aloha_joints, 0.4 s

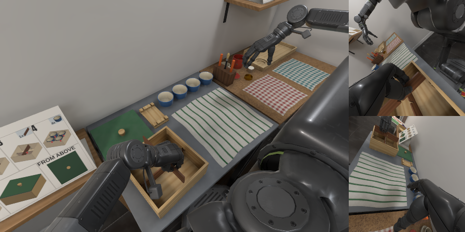R joints 61 96 -67 101 124 -63 -62, 344 -442 242, 0 0 -100, 52 85 0, 96, tips 15 -12 123, 21 106 124, 4 106 125, -13 107 122, -28 104 102. L joints 68 74 -93 130 104 -47 -58, 252 178 145, 1 -7 -100, 15 99 -7, 0, tips 16 -39 124, 21 -56 126, 4 -54 125, -13 -50 121, -28 -52 110. Torso joints 374. Base. Camera 60 329 692, 50 -42 -75, -66 -75 -2
[1.189, 1.291, -1.616, 2.263, 1.813, -0.823, -1.012, 0.00, 0.016, -0.039, 0.124, 0.021, -0.056, 0.126, 0.004, -0.054, 0.125, -0.013, -0.050, 0.121, -0.028, -0.052, 0.110, 1.073, 1.672, -1.172, 1.771, 2.162, -1.103, -1.079, 1.00, 0.015, -0.012, 0.123, 0.021, 0.106, 0.124, 0.004, 0.106, 0.125, -0.013, 0.107, 0.122, -0.028, 0.104, 0.102, 0.374, 0.000, 0.000, 0.000]

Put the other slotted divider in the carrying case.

[1.118, 1.250, -1.647, 2.206, 1.761, -0.767, -1.058, 0.00, 0.016, -0.053, 0.119, 0.021, -0.047, 0.123, 0.005, -0.051, 0.124, -0.012, -0.048, 0.120, -0.027, -0.052, 0.110, 1.073, 1.672, -1.172, 1.771, 2.162, -1.103, -1.079, 1.00, 0.015, -0.012, 0.123, 0.021, 0.106, 0.124, 0.004, 0.106, 0.125, -0.013, 0.107, 0.122, -0.028, 0.104, 0.102, 0.374, 0.000, 0.000, 0.000]
